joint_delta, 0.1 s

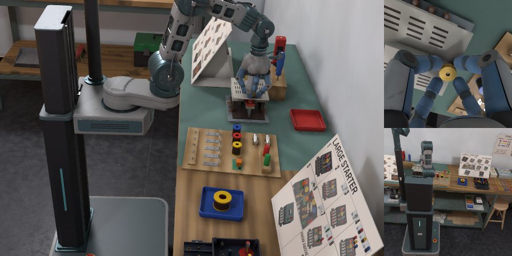R joints 17 -29 8 111 -1 61 128, 549 25 126, -1 0 -100, -43 -90 0, 31, tips 0 -25 157, 26 0 157, 0 25 157, -25 0 157. Torso joints 579. Base. Camera 216 -1570 1017, 6 83 -55, 100 -3 6

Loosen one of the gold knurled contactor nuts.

R462549490512511498715501t500500500i500500500m500500500r500500500 B500500500
